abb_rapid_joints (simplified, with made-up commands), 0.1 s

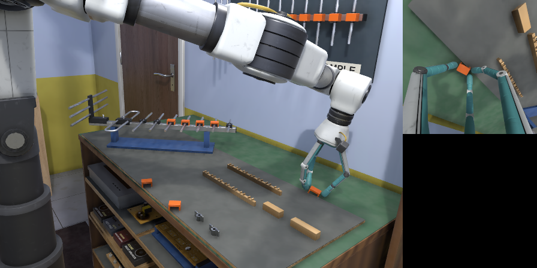R joints 69 32 -83 53 92 -76 -91, 676 -285 28, -8 22 -97, -32 92 23, 30, tips 0 -42 200, 9 5 200, -10 5 199. Torso joints 486. Base. Camera -78 -752 453, 58 75 -32, 79 -61 2
MoveAbsJ [69.5,32.0,-83.1,52.8,92.1,-76.0,-91.0], v10, fine, tool0;
g_MoveTo 29.9;
Set_thumb [0.0,-42.4,199.6];
Set_index [9.4,5.2,199.7];
Set_middle [-9.8,5.1,199.2];
Set_torso [485.6];
Set_base [0.0,0.0,0.0];

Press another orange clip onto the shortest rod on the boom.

g_MoveTo 5.8;
Set_thumb [0.0,-26.4,199.6];
Set_index [3.4,1.2,197.8];
Set_middle [-2.8,2.1,198.2];
Set_base [0.0,-0.2,0.0];
